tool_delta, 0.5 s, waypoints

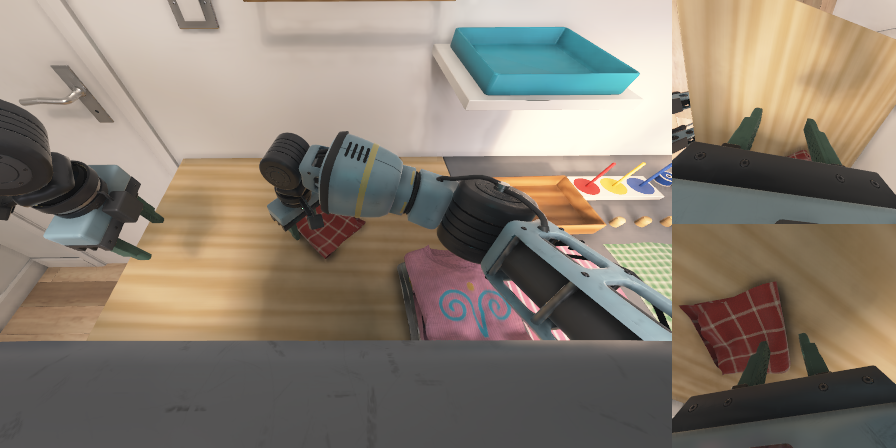R -77 476 322, 3 100 4, -71 4 -70, 42. L -326 352 222, 0 99 14, -1 -14 99, 59. Base. Head 0 55. Camera 533, 0 82 57, 100 0 0

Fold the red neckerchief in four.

R500493545504500507497 L500500500 B500500500
